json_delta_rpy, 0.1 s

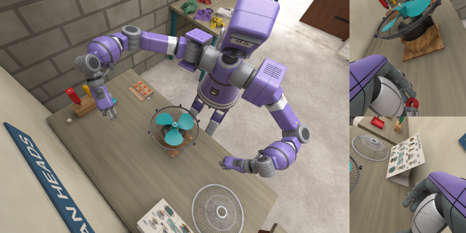R 517 -319 378, 0 0 -100, 50 86 0, 42, tips 15 18 124, 23 75 125, 6 75 125, -10 40 66. L 339 266 158, -1 0 -100, -23 97 1, 15, tips 15 -29 125, 24 -60 126, 6 -60 126, -10 -40 62. Base. Camera 718 99 1040, -46 -22 -86, -55 83 8

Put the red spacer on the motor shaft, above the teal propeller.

{"left": {"grip": 0.00}, "base": {"forward": -1.0, "left": -0.9, "turn_left": -0.1}}
